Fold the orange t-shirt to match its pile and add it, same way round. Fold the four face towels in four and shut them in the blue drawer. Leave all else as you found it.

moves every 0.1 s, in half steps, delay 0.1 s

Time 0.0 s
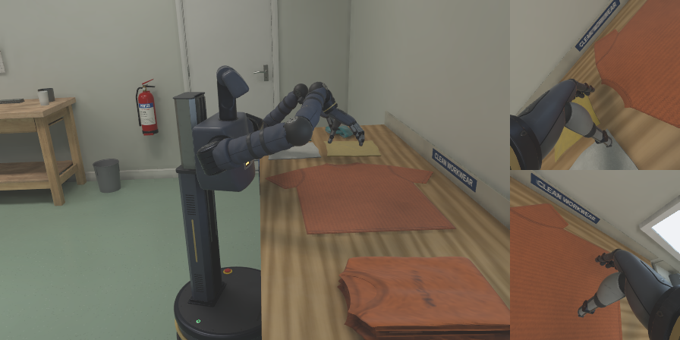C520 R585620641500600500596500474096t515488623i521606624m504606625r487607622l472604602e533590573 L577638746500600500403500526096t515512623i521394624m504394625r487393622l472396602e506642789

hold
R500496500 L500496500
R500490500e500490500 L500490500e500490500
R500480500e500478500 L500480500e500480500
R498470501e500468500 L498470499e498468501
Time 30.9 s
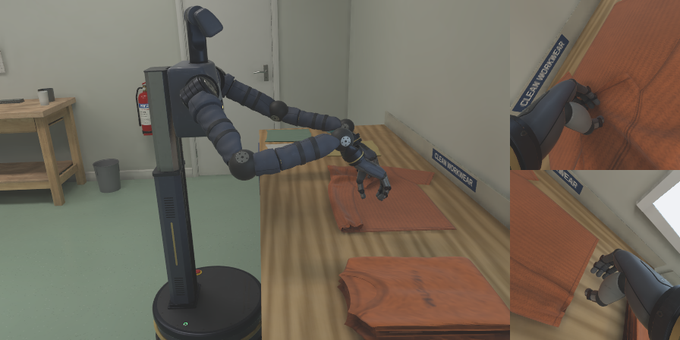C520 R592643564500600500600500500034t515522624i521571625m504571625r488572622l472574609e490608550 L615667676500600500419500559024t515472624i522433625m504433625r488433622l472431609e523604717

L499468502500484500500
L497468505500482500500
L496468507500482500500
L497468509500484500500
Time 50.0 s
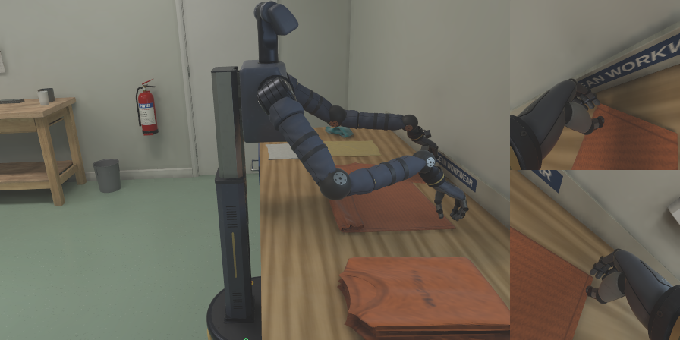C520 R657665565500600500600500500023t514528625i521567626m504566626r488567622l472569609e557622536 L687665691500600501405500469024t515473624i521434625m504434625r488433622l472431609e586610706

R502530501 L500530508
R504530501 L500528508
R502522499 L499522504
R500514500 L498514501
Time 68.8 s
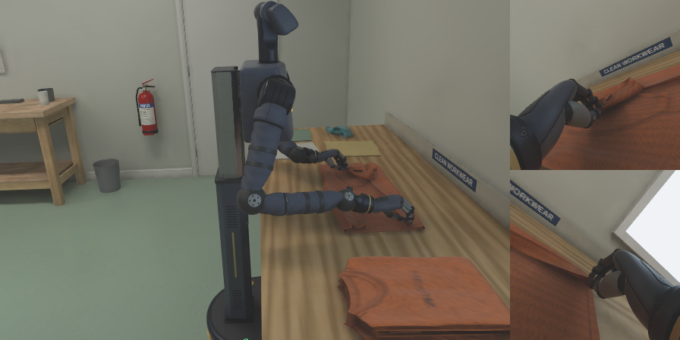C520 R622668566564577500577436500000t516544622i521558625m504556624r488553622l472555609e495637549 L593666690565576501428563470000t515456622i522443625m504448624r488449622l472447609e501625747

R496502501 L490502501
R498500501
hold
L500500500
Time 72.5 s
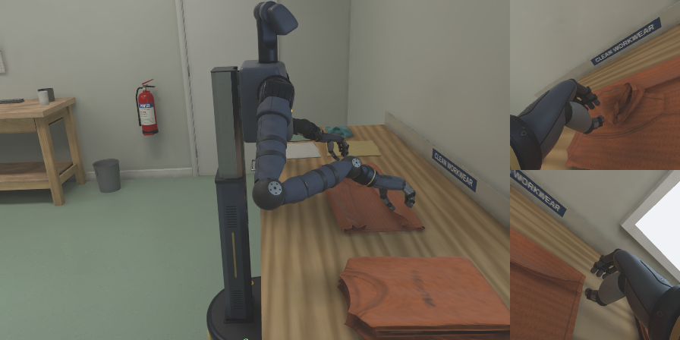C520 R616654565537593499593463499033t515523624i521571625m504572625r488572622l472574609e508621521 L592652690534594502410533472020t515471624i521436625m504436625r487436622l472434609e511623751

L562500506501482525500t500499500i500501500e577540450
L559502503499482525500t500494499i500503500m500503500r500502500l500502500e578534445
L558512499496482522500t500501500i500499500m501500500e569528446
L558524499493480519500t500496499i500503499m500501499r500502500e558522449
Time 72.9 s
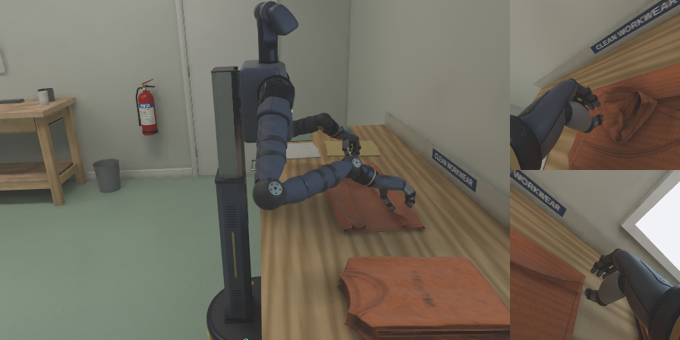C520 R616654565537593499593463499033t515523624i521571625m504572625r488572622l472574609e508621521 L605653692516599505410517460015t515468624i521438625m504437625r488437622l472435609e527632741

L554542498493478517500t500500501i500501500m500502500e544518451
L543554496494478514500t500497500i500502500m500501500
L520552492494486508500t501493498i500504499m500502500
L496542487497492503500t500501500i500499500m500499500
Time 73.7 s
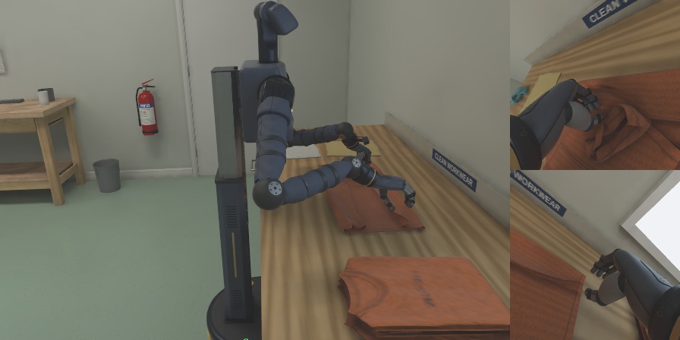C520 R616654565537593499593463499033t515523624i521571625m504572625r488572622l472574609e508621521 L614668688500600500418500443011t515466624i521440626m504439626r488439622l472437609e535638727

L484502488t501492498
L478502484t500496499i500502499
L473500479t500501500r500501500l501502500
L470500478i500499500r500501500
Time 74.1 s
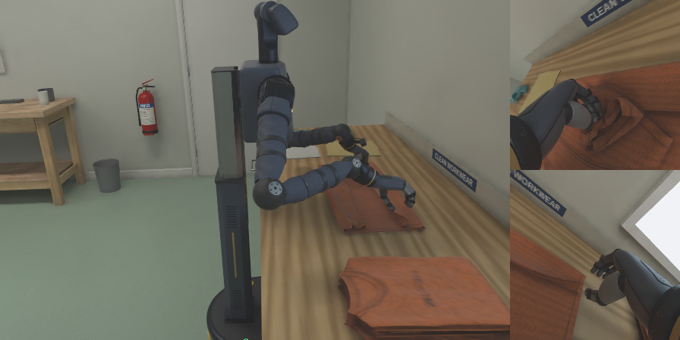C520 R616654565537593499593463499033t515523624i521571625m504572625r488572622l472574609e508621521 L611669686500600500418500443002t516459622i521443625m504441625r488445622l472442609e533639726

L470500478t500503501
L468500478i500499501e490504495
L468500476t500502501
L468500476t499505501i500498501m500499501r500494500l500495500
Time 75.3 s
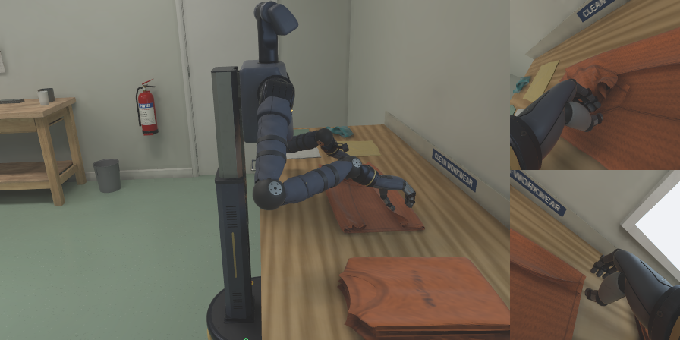C520 R616654565537593499593463499033t515523624i521571625m504572625r488572622l472574609e508621521 L590669670500600500418500443011t515466624i521440626m504440625r488439622l473438609e523643719

L473500479
L475496480e470508471
L476486482e461510462
L478476482t500504500i500496499m500496500r500496500l500496500e467508460
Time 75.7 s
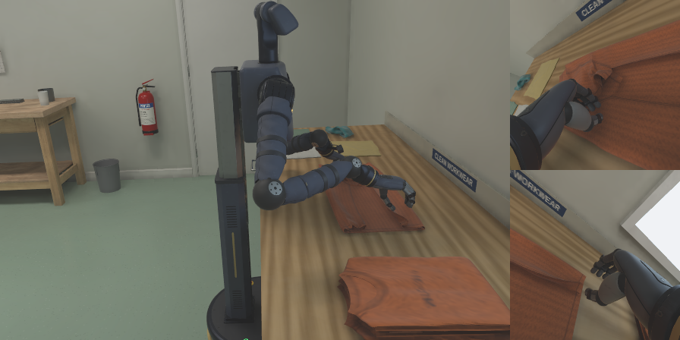C520 R616654565537593499593463499033t515523624i521571625m504572625r488572622l472574609e508621521 L584668666500600500418500443011t515466624i521440626m504440625r488439622l473438609e519644714

L485470484500504500500t500509500i500491499m500491500r500491500l500492500e487506471
L493468485500508500500t500509500i500491500l500492500
L498466488500510500500l500494500
L501466489500514500500
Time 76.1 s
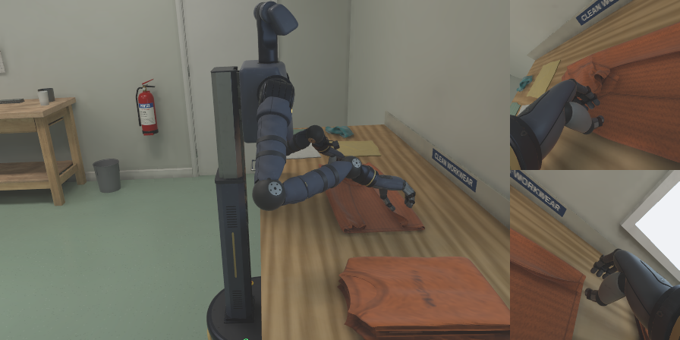C520 R616654565537593499593463499033t515523624i521571625m504572625r488572622l472574609e508621521 L581662662500600500416500445025t515473624i521433625m504433625r487432622l473431609e515646708

L501466489500516500500
L501466489500514500500
L501464489500514500500
L504462493500514500500e511502480
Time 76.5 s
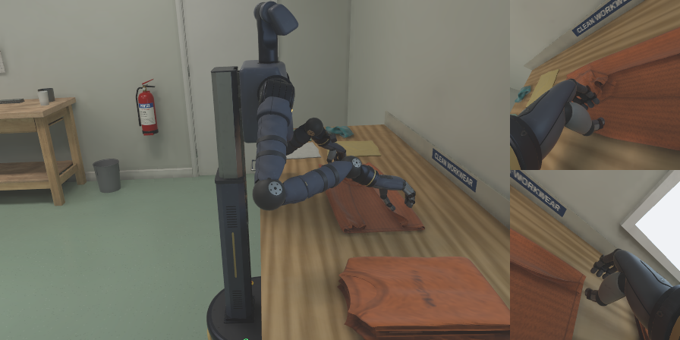C520 R616654565537593499593463499033t515523624i521571625m504572625r488572622l472574609e508621521 L581655660500600500411500454030t515476624i521431625m504431625r487431622l473428609e519646707

L503464495501514502500e497504470
L503466495500512500500e492504467
L503476497500510500500e494502473
L502484499500506500500e497502482
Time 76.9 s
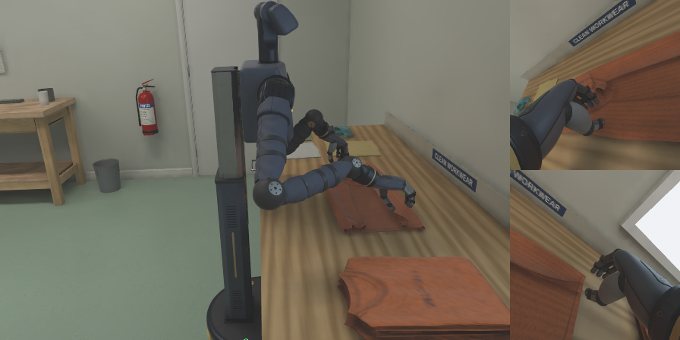C520 R616654565537593499593463499033t515523624i521571625m504572625r488572622l472574609e508621521 L582647658500600500407500464030t515476624i521431625m504431625r487431622l473428609e520647701

R500500500 Le497500490
hold
hold
B500500499
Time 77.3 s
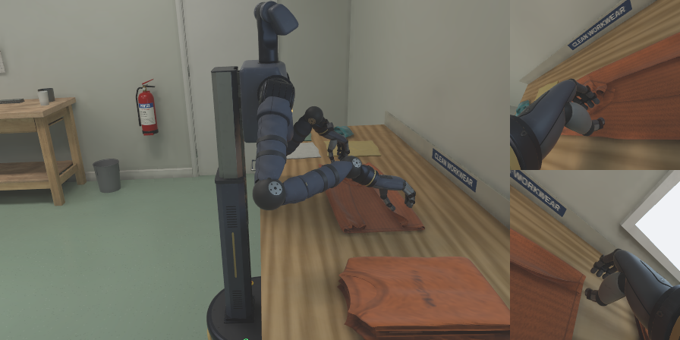C520 R616654565537593499593463499033t515523624i521571625m504572625r488572622l472574609e508621521 L582645658500600500406500466030t515476624i521431625m504431625r487431622l473428609e519647698

B498500492
B494500478
L499498498 B490500462
R495498497 B487501448
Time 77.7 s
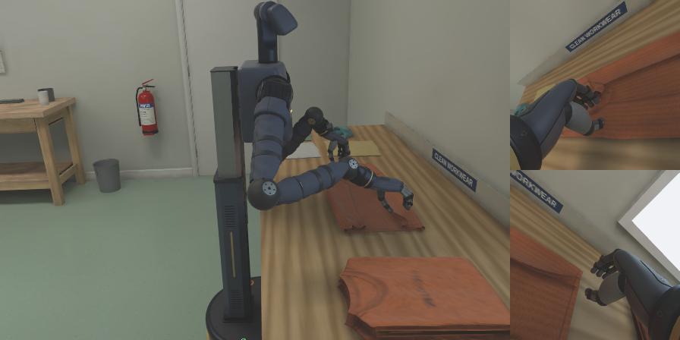C520 R612654561537593498593463495033t515523624i521571625m504572625r488572622l472574609e504621521 L581645655500600500405500470030t515476624i521431625m504431625r487431622l473428609e520647698

B484501438
R498500499 B482501432
B481501430
B482501430
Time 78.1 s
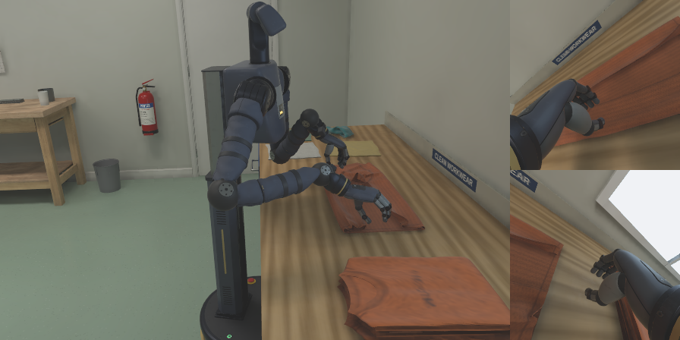C520 R587654541536593491590463478033t515523624i521571625m504572625r488572622l472574609e476620522 L576645639500600500401500489030t515476624i521431625m504431625r487431622l473428609e524647694

L500500500 B483501435
B485501444
B488501456
B492500470
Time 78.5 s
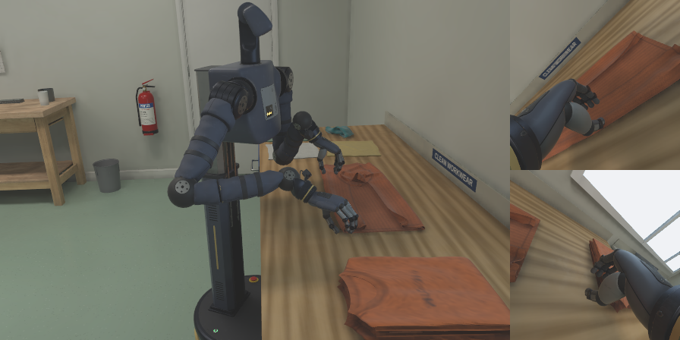C520 R561654527534593485585463461033t515523624i521571625m504572625r488572622l472574609e447620530 L568645626500600500400500507030t515476624i521431625m504431625r487431622l473428609e527647689

R502500501 B496500485
R505500503 L503502503
hold
hold
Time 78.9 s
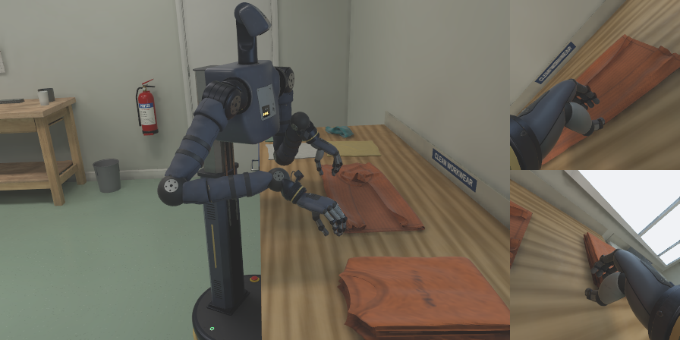C520 R555654525533593483583463458033t515523624i521571625m504572625r488572622l472574609e438621534 L566645624500600500401500512030t515476624i521431625m504431625r487431622l473428609e528647688

hold
hold
hold
hold
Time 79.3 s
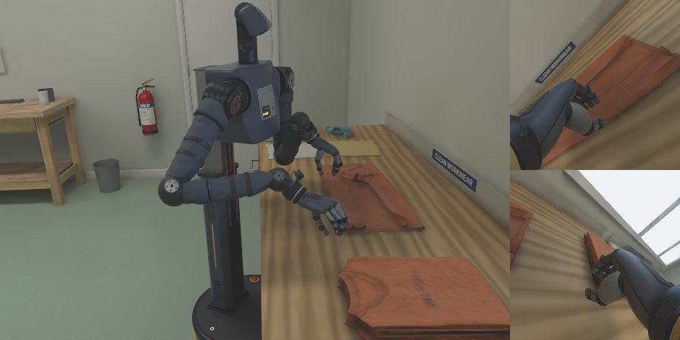C520 R555654525533593483583463458033t515523624i521571625m504572625r488572622l472574609e439621534 L566645624500600500401500512030t515476624i521431625m504431625r487431622l473428609e528647688

R511498503501498502500t500503500i500496500m500496500r500496500l500496500
R525496507501498504500t501505499i500499500m500499500
R545494510502496506500t500503500i500498500m500497500
R563492514504494507500t500503500i500499500m500499500
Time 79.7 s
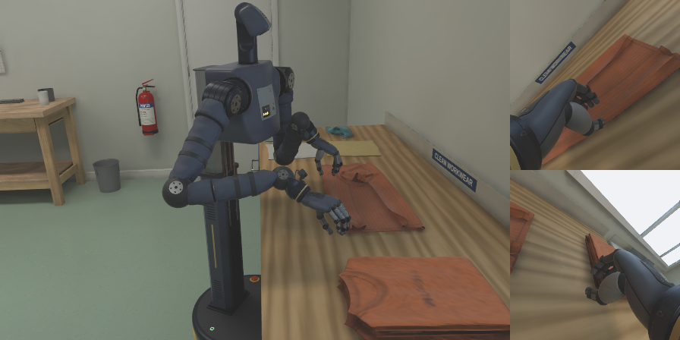C520 R559653526531594484584465459028t515526624i521569625m504569625r488569622l472570609e442622533 L566645624500600500401500511030t515476624i521431625m504431625r487431622l473428609e528647688

R575490521505492509500t500507498i500496499m500498499
R581490526505492511500t500502500i500499500m500499500
R581492528503492511500t500498500
R580494530503492511500
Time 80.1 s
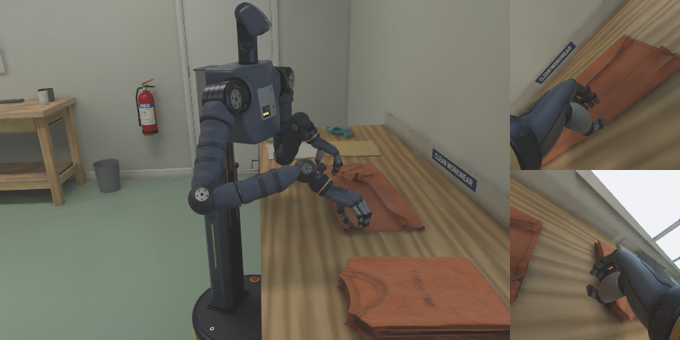C520 R575652531525596489589473463022t515530623i521567625m504568625r488568622l472570609e460627530 L566645624500600500401500511030t515476624i521431625m504431625r487431622l473428609e528647688

R579494533505492511500
R577494535505490509500
R577496535505490509500
R576498536505492511500
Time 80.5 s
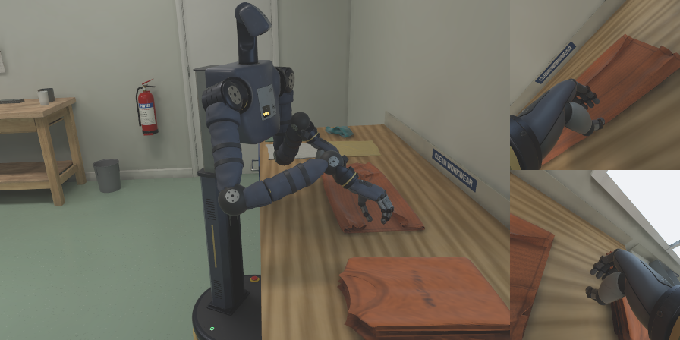C520 R592651539517598493593482468026t515526624i521567625m504568625r488568622l472570609e482629533 L566645624500600500401500511030t515476624i521431625m504431625r487431622l473428609e528647688

R574498538505492511500
R572498539503492510500
R573500541503494510500
R572502543503494510500
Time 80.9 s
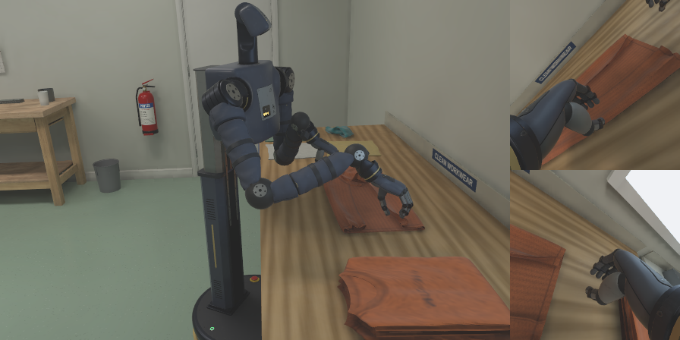C520 R608651547509600497596491473026t515526624i521567625m504568625r488568622l472570609e502627538 L566645624500600500401500511030t515476624i521431625m504431625r487431622l473428609e528647688

R568506546502494508500
R566510547502496508500
R561512549502496508500
R553510545502496506500
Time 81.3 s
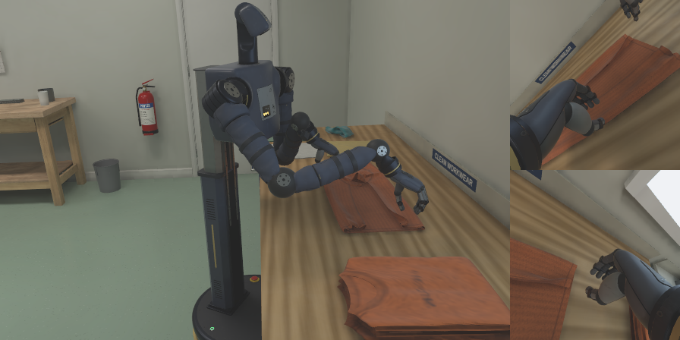C520 R623653558501600500597499477026t515526624i521567625m504568625r488568622l472570609e519623546 L566645624500600500401500511030t515476624i521431625m504431625r487431622l473428609e528647688

R537508533501498504500
R523504520501498502500
R511502509
hold
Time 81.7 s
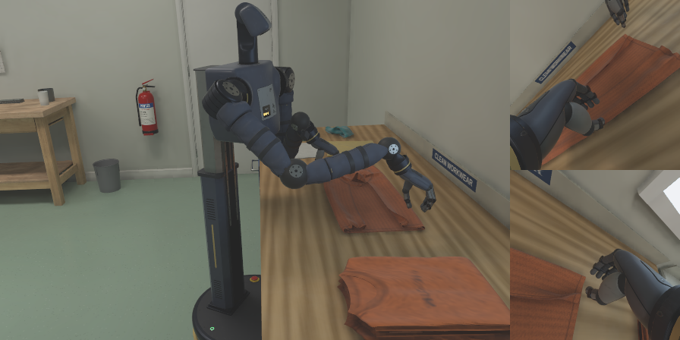C520 R630654564498600500598502479026t515526624i521567625m504568625r488568622l472570609e529619553 L566645624500600500401500511030t515476624i521431625m504431625r487431622l473428609e528647688

hold
hold
L499500498
L498500488498502501500
L498500471496504499500e517500488
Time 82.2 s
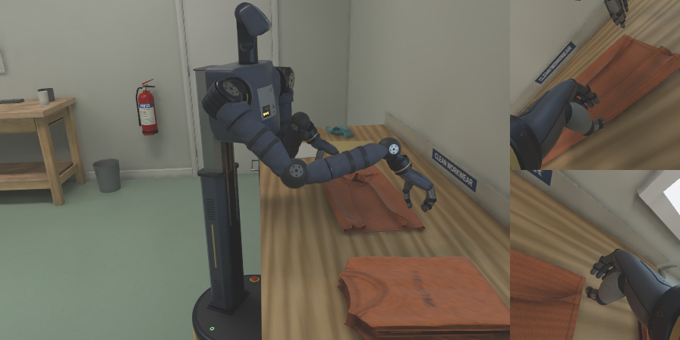C520 R630654564498600500598502479026t515526624i521567625m504568625r488568622l472570609e529618553 L566645623500600500401500512030t515476624i521431625m504431625r487431622l473428609e528647688

L494500452492508500500e533498479
L491498434490512503500e545496470
L488498420489514503500e552492459
L483498409488516502500e561488454
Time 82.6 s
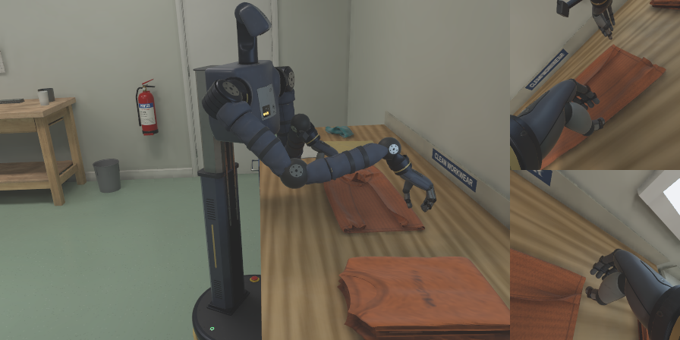C520 R630654564498600500598502479026t515526624i521567625m504568625r488568622l472570609e529618553 L565645611499600494402500518030t515476624i521431625m504431625r487430622l473428609e534647683

L479500404490516501500e568482448
L477502403492516502500e575474444
L476506407493516504500e578466441
L478510415497514503500e580458440
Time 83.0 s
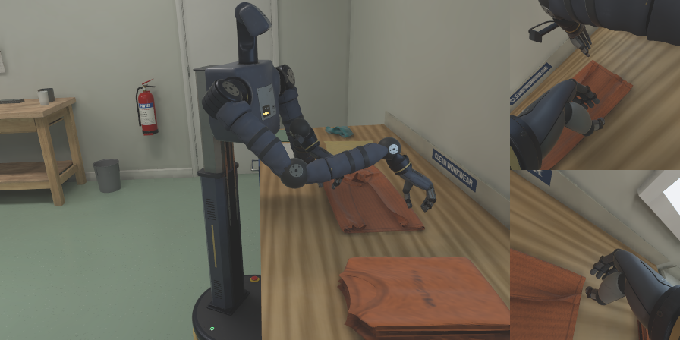C520 R630654564498600500598502479026t515526624i521567625m504568625r488568622l472570609e529618553 L560645590497599488405501530030t515476624i521431625m504431625r487430622l473428609e549643672

L486516425500510500500e580450440
L495518435504506499500e576442441
L505520448506500498500e571436445
L519520459507496496500e565430451
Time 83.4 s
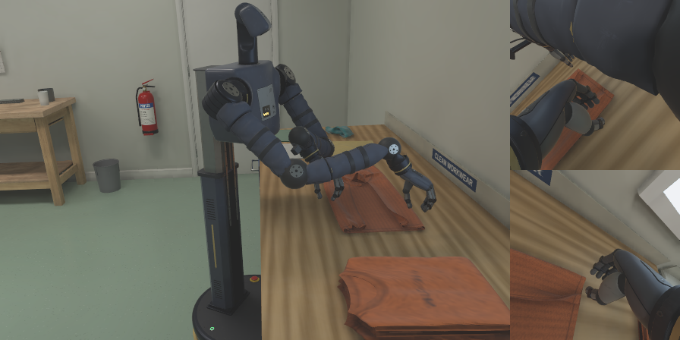C520 R630654564498600500598502479026t515526624i521567625m504568625r488568622l472570609e529619553 L558649574497599490407501536030t515476624i521431625m504431625r487430622l473428609e566632659

L530518468509492495500e556430456
L537514476508488493500e547434461
L541510483506486492500e538440468
L540506488504488493500e530448476
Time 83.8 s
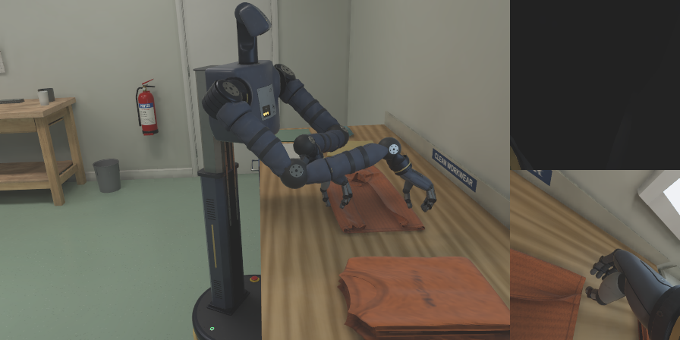C520 R630655564498600500598502479026t515526624i521567625m504568625r488568622l472570609e529618553 L565653568502600496404503529030t515476624i521431625m504431625r487430622l473428609e578617649

L535502492503490495500e523456480
L528500496503492495500e517468487
L518498499501494498500e510480491
L508498500
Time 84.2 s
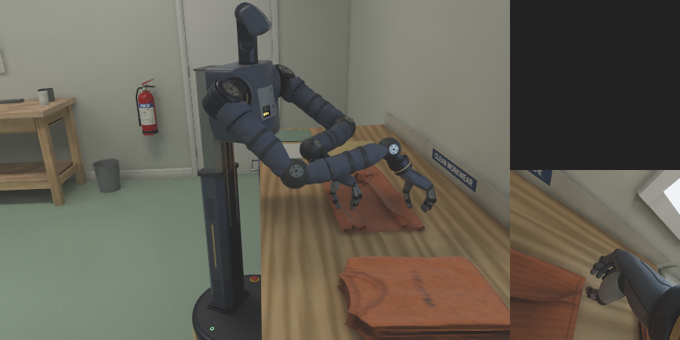C520 R630655564498600500598502479026t515526624i521567625m504568625r488568622l472570609e529619553 L572653567507600498403507522030t515476624i521431625m504431625r487430622l473428609e583608644

hold
hold
Re500494494
Re502484479
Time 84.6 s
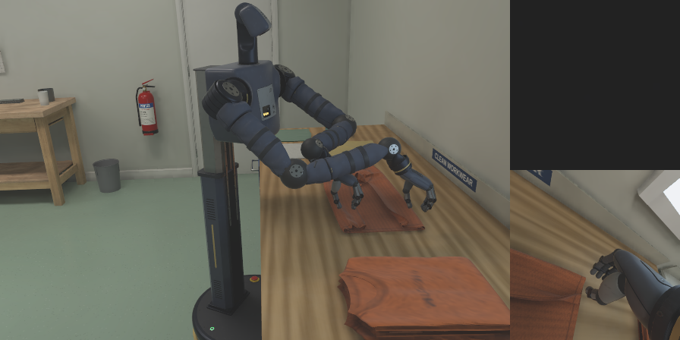C520 R630654564498600501598502479026t515526624i521567625m504568625r488568622l472570609e529619553 L573653567506600498402507521030t515476624i521431625m504431625r487430622l473428609e584607644

Re504472463
Re506464457
Re508458456
Re509456460
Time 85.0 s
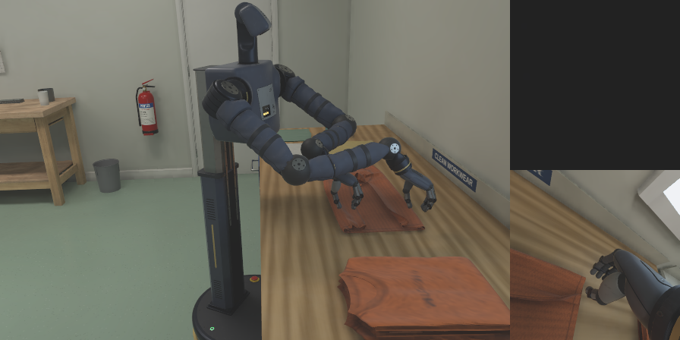C520 R630655564498600500598502479026t515526624i521567625m504568625r488568622l472570609e530613547 L573653567506600498402507521030t515476624i521431625m504431625r487430622l473428609e584606644

Re510454466
Re512452469
Re513450473
Re514450477
